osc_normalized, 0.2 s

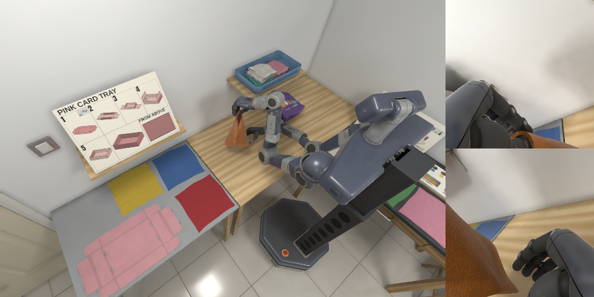R 566 108 67, -27 90 -34, 95 30 4, 36, tips 15 21 124, 21 72 125, 4 72 125, -13 72 122, -28 75 109. L 567 207 382, 23 26 -94, -90 -32 -31, 0, tips 14 -37 125, 21 -51 126, 4 -50 126, -13 -47 122, -27 -49 110. Base. Camera -64 766 1225, 47 -35 -81, -57 -82 2

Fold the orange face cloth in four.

[-0.012, -0.058, 0.040, 0.027, -0.001, -0.098, 0.26, 0.000, 0.000, 0.000, 0.000, 0.000, 0.000, 0.000, 0.000, 0.000, 0.000, 0.000, 0.000, 0.000, 0.000, 0.000, 0.055, -0.004, 0.005, -0.073, -0.072, 0.145, 1.00, 0.000, 0.000, 0.000, 0.000, 0.000, 0.000, 0.000, 0.000, 0.000, 0.000, 0.000, 0.000, 0.000, 0.000, 0.000, 0.000, 0.000, 0.000]
